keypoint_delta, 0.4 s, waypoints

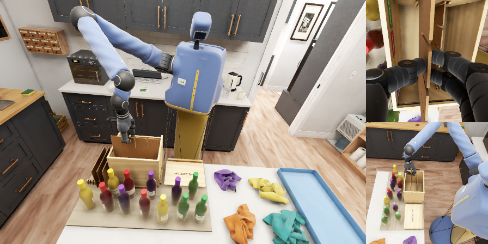R -243 655 691, 2 99 14, 3 -15 99, 0, tips 0 -12 176, 15 10 177, -15 11 176. Base. Camera 1016, 5 59 80, 100 -9 0

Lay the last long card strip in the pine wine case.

R500631516499501467499505477t500511495i500494498m500494498
